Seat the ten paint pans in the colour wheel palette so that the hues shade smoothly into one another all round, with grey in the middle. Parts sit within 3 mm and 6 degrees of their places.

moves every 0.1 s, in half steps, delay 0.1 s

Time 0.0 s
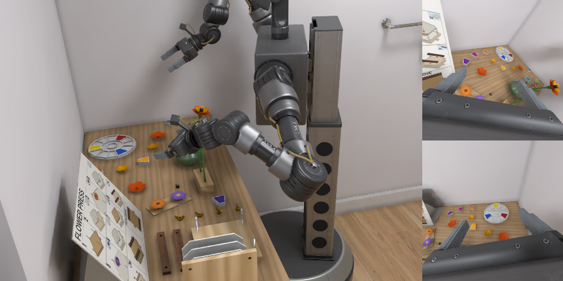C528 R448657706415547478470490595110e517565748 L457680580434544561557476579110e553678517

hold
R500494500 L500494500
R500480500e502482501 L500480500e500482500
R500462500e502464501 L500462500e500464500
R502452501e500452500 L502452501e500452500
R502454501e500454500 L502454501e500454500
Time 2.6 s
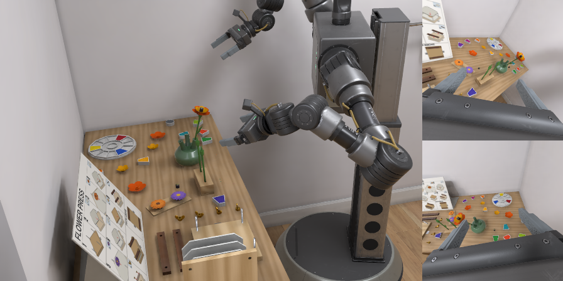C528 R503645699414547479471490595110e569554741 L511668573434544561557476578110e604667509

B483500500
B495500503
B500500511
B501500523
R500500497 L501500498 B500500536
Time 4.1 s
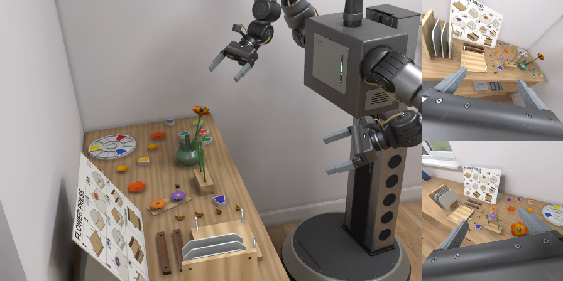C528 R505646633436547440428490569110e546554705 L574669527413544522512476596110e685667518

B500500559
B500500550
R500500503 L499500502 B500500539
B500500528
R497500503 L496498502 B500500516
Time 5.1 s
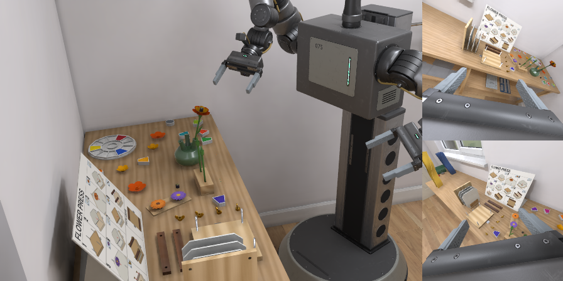C528 R508645603451547426414490551110e532554681 L599668515410544501489476597110e713667532

B558501523
L500502497 B560501524
B559501523
B554501522
B545501518
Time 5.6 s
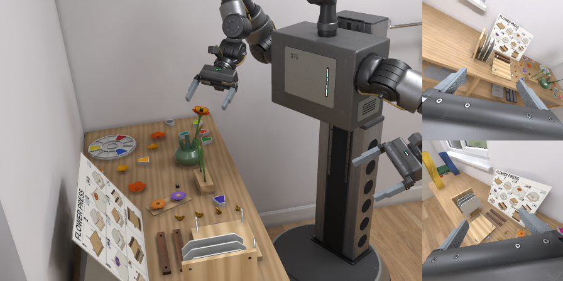C528 R488646574457547423410490543110e507554656 L586669494410544494481476595110e699667522

L502498501 B532500513
B518500507
hold
hold
hold
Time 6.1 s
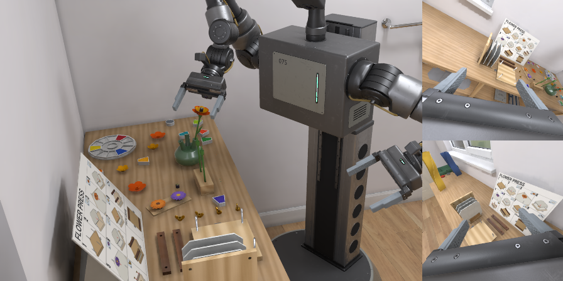C528 R481646562460547421409490540110e495554642 L581669485411544491478475594110e693667517

hold
hold
hold
hold
hold
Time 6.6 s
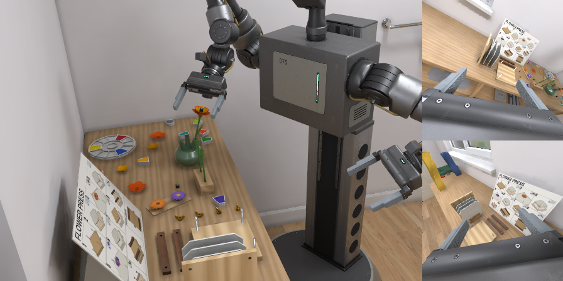C528 R481646563460547421409490540110e495554642 L581669486411544491478476594110e693667517

hold
hold
R500494500505498497460
R503486503514494493460e466502553
R505482504523492488460e450510573
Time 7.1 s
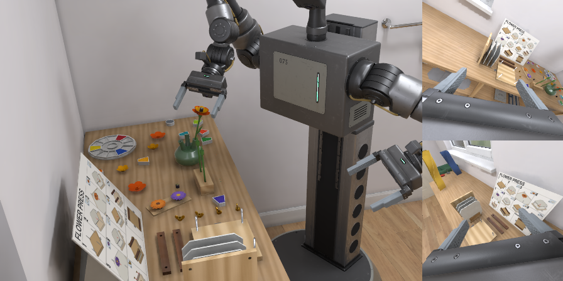C528 R481645563461549422409490539103e494554643 L582669486411544491478476594110e693667517

R504488508531490485463e443518567
R503514505535488483500e439530538
R505544504537486484500e436540504
R506578505536486486500e431556473
R505592507537488487500e430566456
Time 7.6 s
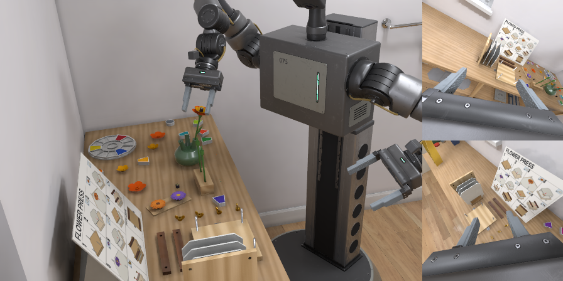C528 R482647564474570434405492529059e481559655 L582668486411544491478476595110e693667517

R504600508537488487500e445562444
R504600508537488487500
R504600508537488490500
R505598509538488492500
R507598511538488492500
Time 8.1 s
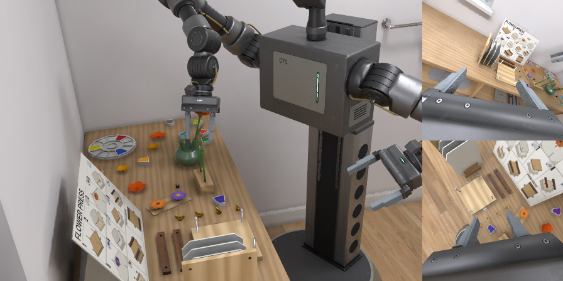C528 R483670566488590457402495517059e469573641 L581669486411544491478476595110e693667517

R507598516538488492500
R511596525538488492500e485566430
R519594534538488492500
R523594541538488495500
R524594543539488497500e500580429
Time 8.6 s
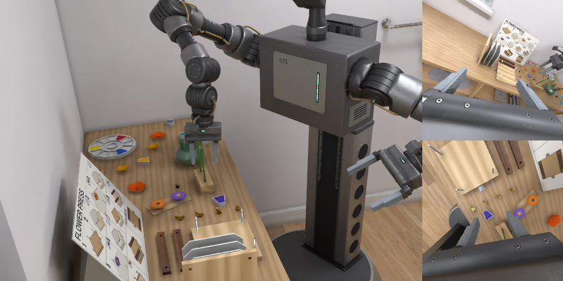C528 R486697571498600491400498504059e466587624 L581669486411544491478476595110e693667517

R525594545537488497500
R525594545533490499500
R522592542521494500500e496588455
R522590536511498499500e488592471
R518580528e487580484
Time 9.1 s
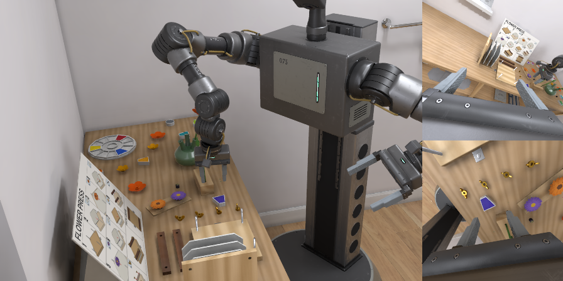C528 R492720582500599516400500496059e466607608 L582669486411544491478476595110e693667517

R513568519e497558485
R509548511e498546490
R505530504e494536498
Re492520504
R499504502
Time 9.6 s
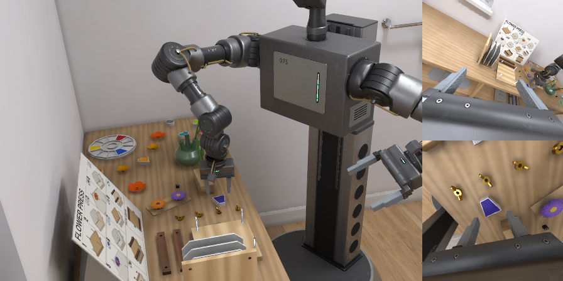C528 R495733585500598517400501496059e464622606 L582669486411544491478476595110e693667517

hold
hold
hold
R499506502
R497514503
R497522503
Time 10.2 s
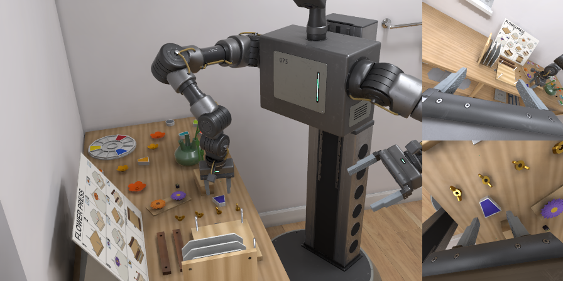C528 R495733585500599517400500496059e463623606 L582669486411544491478476595110e693666517

R499526502
R500522500e498526499
R500516500e496522502
Re497516503
hold
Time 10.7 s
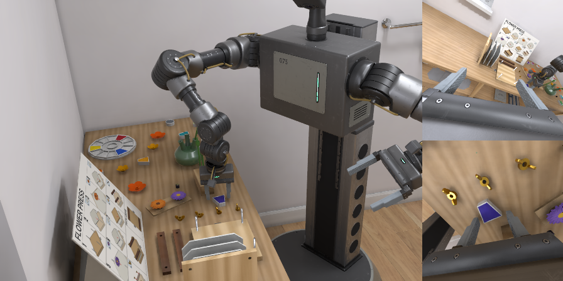C528 R494738586500598517400501496059e463628606 L582669486411544491478476595110e693667517

hold
R500500500500500500474
hold
hold
hold
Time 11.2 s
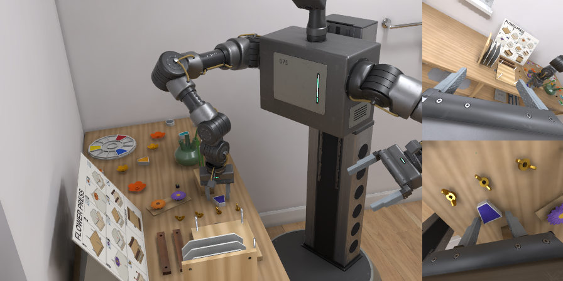C528 R494739586500599517400500496048e463629606 L582669486411544491478476595110e693667517

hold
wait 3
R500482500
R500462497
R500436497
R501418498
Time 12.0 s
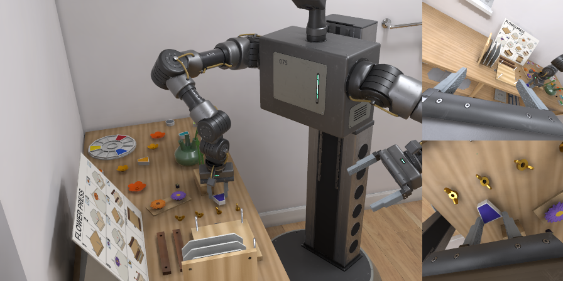C528 R494736585500599517400500496042e462626607 L581669486411544491478476595110e693667517

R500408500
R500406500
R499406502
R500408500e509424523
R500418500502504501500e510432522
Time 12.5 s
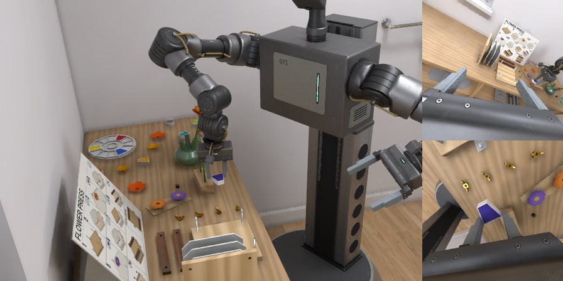C528 R494714585500599517400500496042e462610612 L582669486411544491478476595110e693667517

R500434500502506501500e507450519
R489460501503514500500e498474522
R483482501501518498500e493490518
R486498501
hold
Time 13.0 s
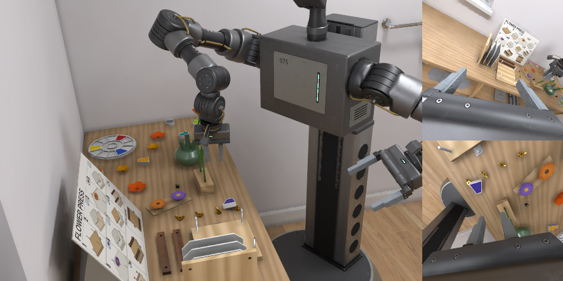C528 R493700585501598518400500505033e463599617 L582669486411544491478476594110e693667517

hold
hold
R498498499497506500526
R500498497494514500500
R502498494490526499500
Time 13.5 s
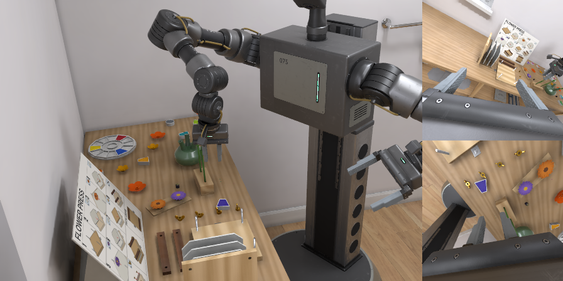C528 R492700585501598518400500506033e463599618 L582669486411544491478476595110e693667517

R506500492487534500500
R508500491486538501500
R508500491486538501500
R509500489485540503500
R506500490485540503500
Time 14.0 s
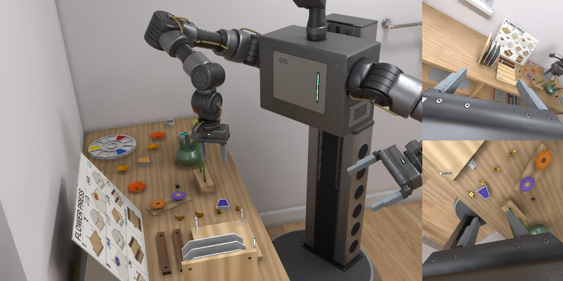C528 R493700583504600506406502534059e459601623 L582669486411544491478476595110e693667517

R506500490486538504500
R506500490486538504500
R508500491488538505500e505494497
R508500491486540507500
R506500490488540508500
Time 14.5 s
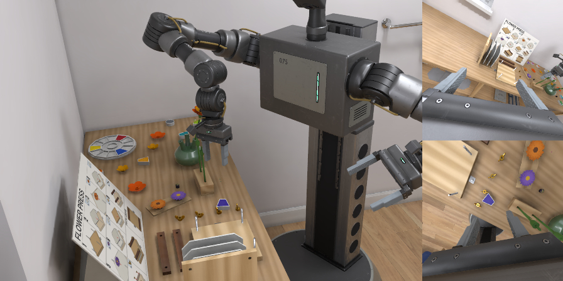C528 R495700581501600493422505562059e457602624 L581669486411544491478476595110e693667517

R505500491488540508500
R503504490488538508500
R504514493488538511500
R504532493490538512500
R504548493491538511500
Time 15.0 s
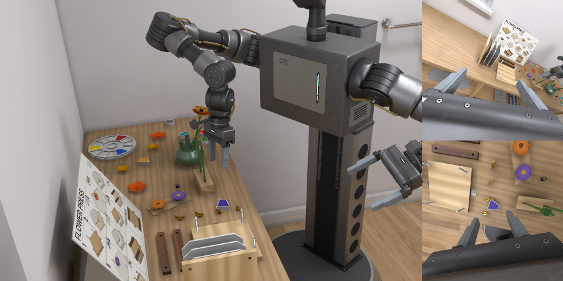C528 R496701578491598485444508582059e461601619 L582669486411544491478476595110e693667517

R504566493493538512500
R502578494493540512500e546556421
R504586495491540514500
R504584495493538515500
R503576497494536513500
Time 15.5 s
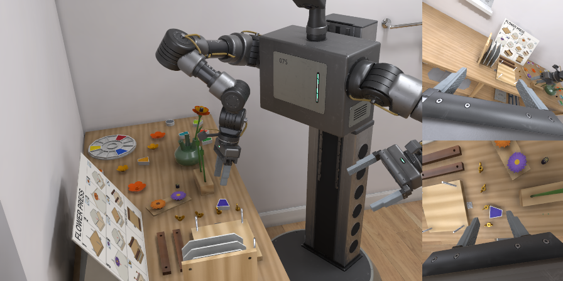C528 R497717577474595484476510597059e470613602 L581669486411544491478476595110e693667517

R501562498495534512500
R499544502498524509500
R499530502499512504500
hold
hold
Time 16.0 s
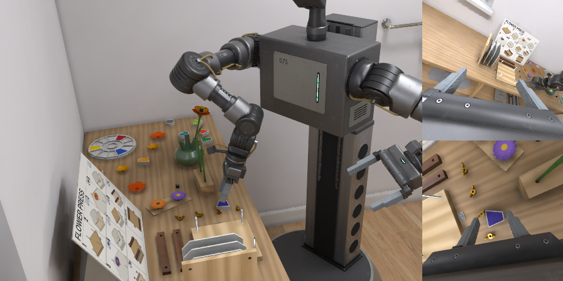C528 R497731576463592488498512599059e479626591 L582669486411544491478476595110e693667517

hold
hold
R502508501
R500518503500502500500
R500526503
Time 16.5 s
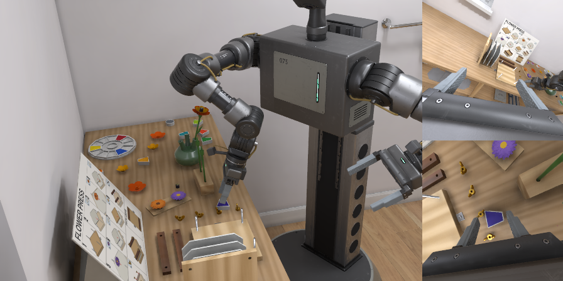C528 R497732576463592488498512599059e479627591 L582669486411544491478476595110e693667517

R500526500
R500522500
R500514500
R500508500
hold
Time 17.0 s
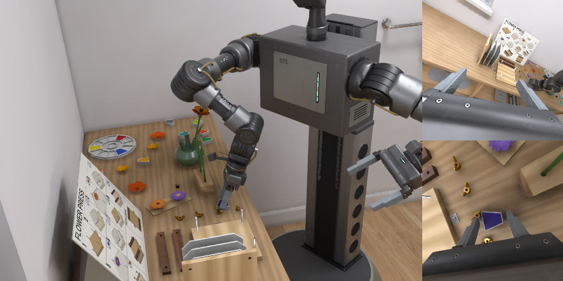C528 R497738576463592489499512599059e479632590 L582669486411544491478476595110e693667517

hold
R500500500499500502474
hold
hold
hold
hold
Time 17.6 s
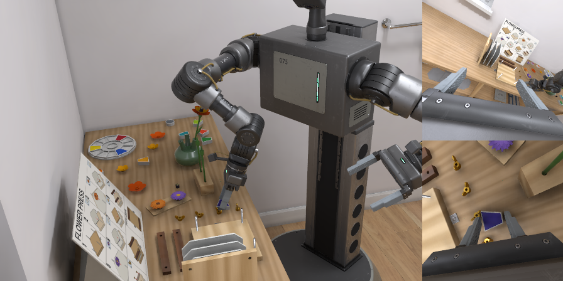C528 R497738576462592488499513599044e480633590 L582669486411544491478476595110e693667517

hold
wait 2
R500482500
R500464500
R500442500e506442502
R498430499
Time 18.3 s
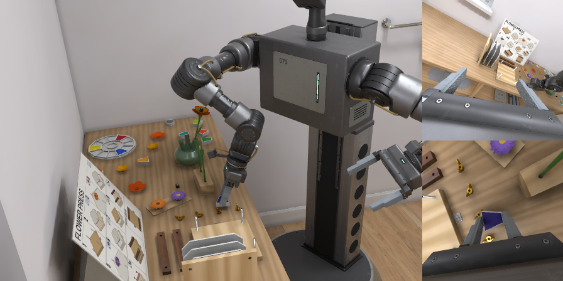C528 R497734576463592488499513599042e480630590 L581669486411544491478476595110e693667517

R489424491
R476432485503498500500
R452446473504496501500
R430458462507492501500
R410462461508490499500
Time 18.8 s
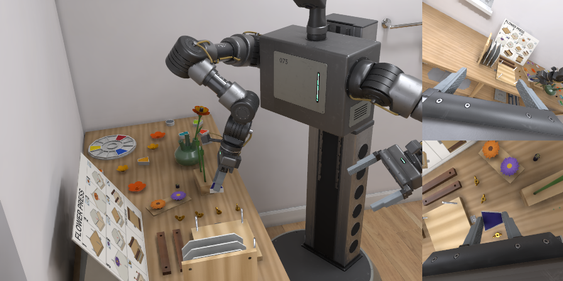C528 R491718572462592489497511599042e477615595 L582669486411544491478476595110e693667517

R399460468508490499500
R395458479510490498500e454466561
R393458491510488498500e459468562
R391460502509486495500e456472568
R393462512508486494500e458478569
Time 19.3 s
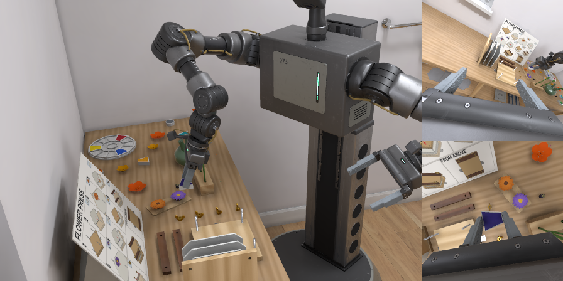C528 R466708567465593494488502599042e465607609 L582669486411544491478476595110e693667517

R390462522506486492500e459478573
R392466532506486492500
R396468540505484491500e458496577
R399472548505484491500e457506582
R403474557503484490500e463506581
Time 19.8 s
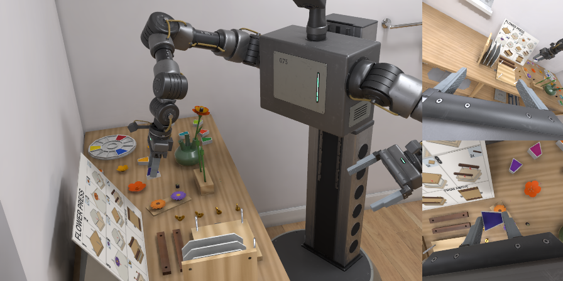C528 R440700573472596495476498597042e455603627 L582669486411544491478476595110e693667517

R408478563503482490500e469504581
R412480570502480491500e469512584
R417482574501480490500e472514583
R422486581498480490500e475520586
R424488588498480490500e479520587
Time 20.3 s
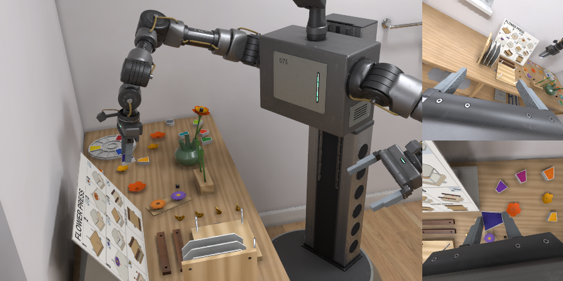C528 R418695590482598494461499592042e447605648 L582669486411544491478476595110e693667517

R431494594496478492500
R437496596496478492500
R443500599494478492500e492524584
R449504601492478494500e495526584
R455510606491476495500
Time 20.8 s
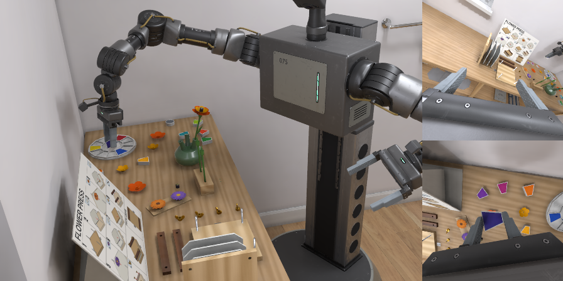C528 R403694613491599487445506583042e443610669 L582669486411544491478476595110e693667517

R461510606491474495500e503526581
R468514609490476497500e504532579
R475518610490476497500
R483522611488476498500
R490526612487474500500e517534579
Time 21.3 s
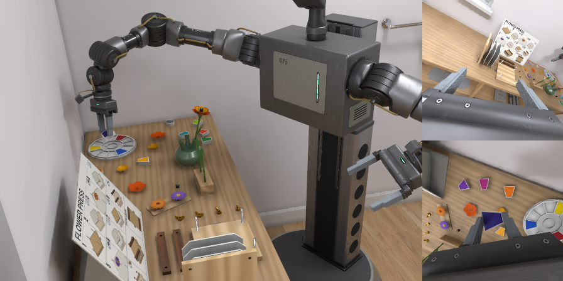C528 R394697639498597478429515569042e444617689 L581669486411544491478476595110e693667517

R497530612487474500500e521536580
R504532610486476501500
R511536608486476501500
R517540604485476503500e527542567
R524554599486476504500
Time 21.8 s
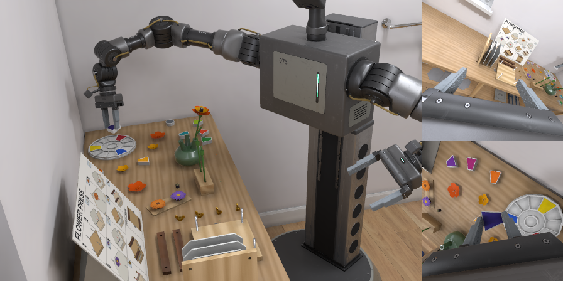C528 R394704663503595467417521552042e449625708 L581669486411544491478476595110e693667517

R528566591486478504500
R523576572488482505500
R518580550492486504500
R511574525
R505562509499498502500
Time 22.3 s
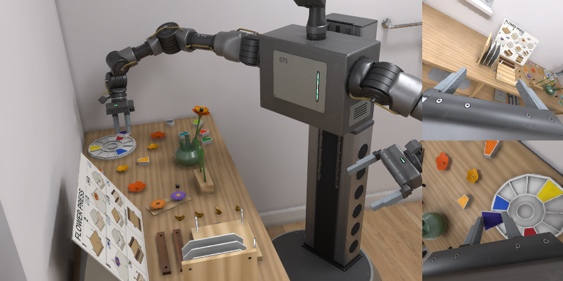C528 R400722684507591458409523534042e455634719 L582669486411544491478476595110e693666517

R500542500
R500526500
R500512500
hold
hold
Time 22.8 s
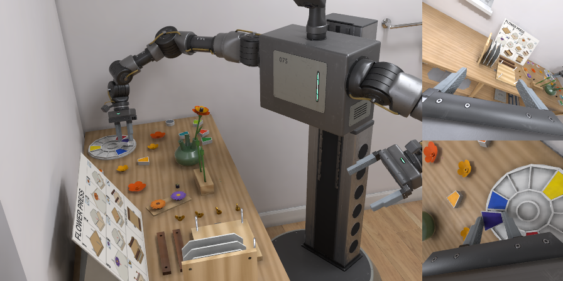C528 R400731684506590458409522534042e454638718 L582669486411544491478476595110e693666517

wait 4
R500508500500500503500
R500516500502500504500
R502520501502500504500
R500518500
R500514500
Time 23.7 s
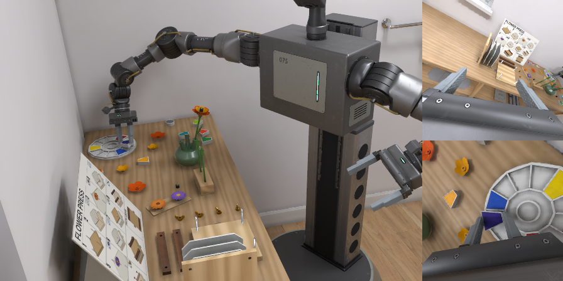C528 R400733684505591459408520534042e454639719 L582669486411544491478476595110e693666517

R497508500
R496504502500500503500
R496504502502500504500
R497506503504500508500
R499506502504500514500
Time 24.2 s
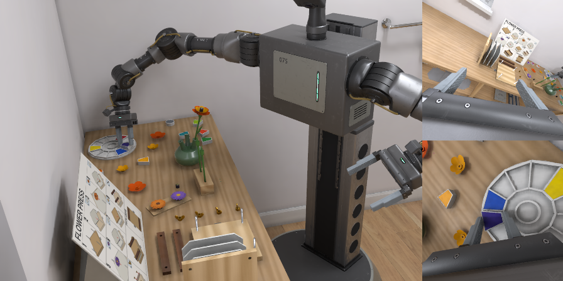C528 R400735685503591459408519534042e454640719 L581669486411544491478476595110e693666517

R499506502506500515500
R500506500505500512500
hold
R500504500500500503500
hold
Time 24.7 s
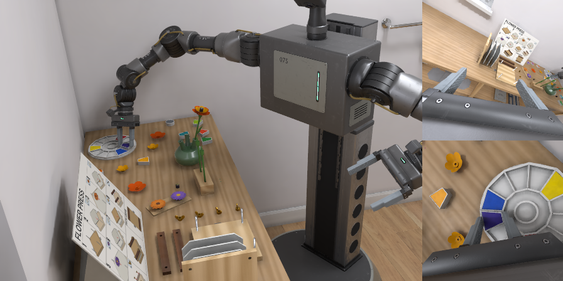C528 R400736685494593463407508535042e458640724 L582669486411544491478476595110e693666517

hold
R500504500498500499517
hold
hold
R500504500501500498500
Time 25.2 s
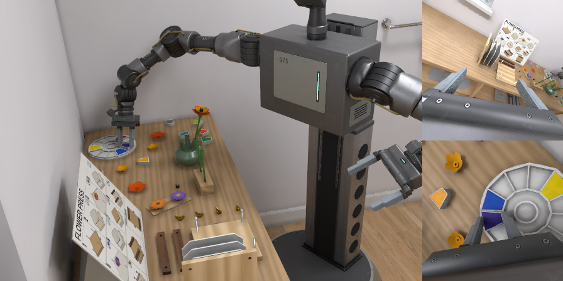C528 R400736685493592462407507535042e458640724 L582669486411544491478476595110e693666517

hold
hold
hold
hold
hold
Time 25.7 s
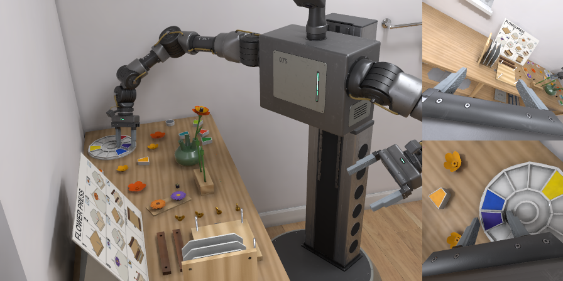C528 R400737685494593463407508535059e458640724 L581669486411544491478476595110e693666517

R500486500
R498470496500504500500
R493450486497512503500
R487442476495522506500
R478452455491530508500
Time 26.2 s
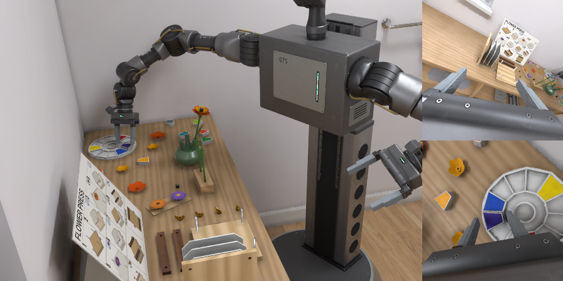C528 R399733684493592463407508537059e459638726 L581669486411544491478476595110e693666517

R466470435489536509500
R459488416489540509500
R455494407491540511500
R455498407491540511500
R455498407491540514500
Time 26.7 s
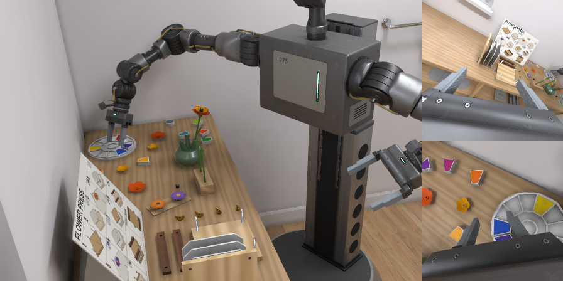C528 R391725668473588461423505563059e458638725 L581669486411544491478476595110e693666517

R454500409494540513500
R455500410494540513500
R454506412494540513500e458506423
R459518418496538515500
R466526435498536514500
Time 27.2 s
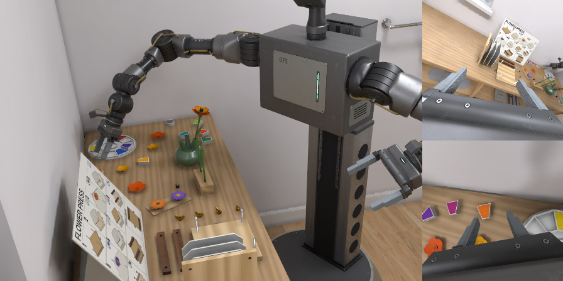C528 R380725645452582468448503585059e449640710 L581669486411544491478476595110e693666517

R475532455500534513500
R485530477499524510500
R494520492498514506500
R500510500
hold
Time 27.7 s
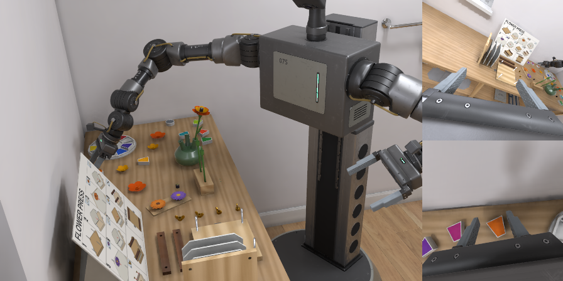C528 R374731635439577480469500595059e444644696 L581669486411544491478476595110e693667517

hold
hold
R502508501
R502516501
R502522501
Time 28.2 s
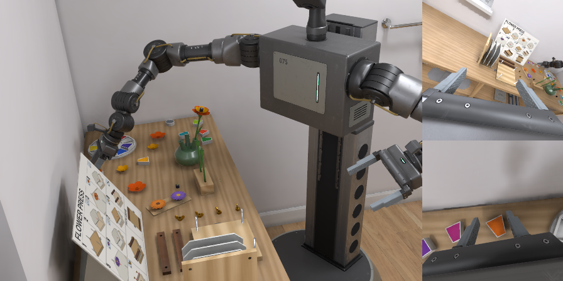C528 R375733635439577480470500595059e444645696 L582669486411544491478476595110e693667517

R501524498
R501522498
R501516498
R500508500
hold
